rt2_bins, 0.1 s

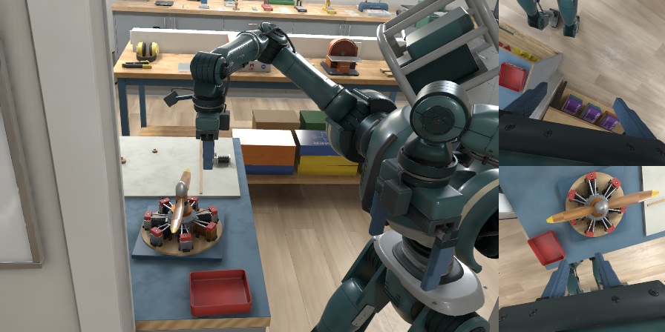R 446 -211 265, -1 0 -100, -33 -94 0, 44. L 307 281 351, 0 0 -100, 0 100 0, 110. Base. Camera 698 673 743, -33 -82 -47, -94 34 6

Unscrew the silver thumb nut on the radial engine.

0 132 121 125 128 128 88 154 128 128 128 128 128 128 0 128 128 128
